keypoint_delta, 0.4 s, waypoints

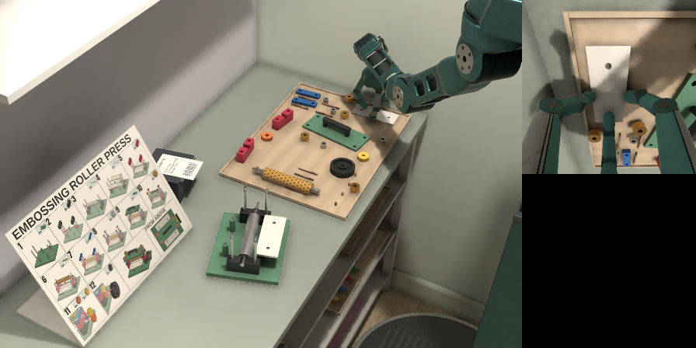R 339 1273 1804, -10 99 5, -85 -6 -53, 37, tips 0 -32 152, 29 17 153, -12 7 146. Base. Camera 1303, 1 65 76, 100 -1 0

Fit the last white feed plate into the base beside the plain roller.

R496443500488499493513501508t500514495i482489493m500500500 B500500500
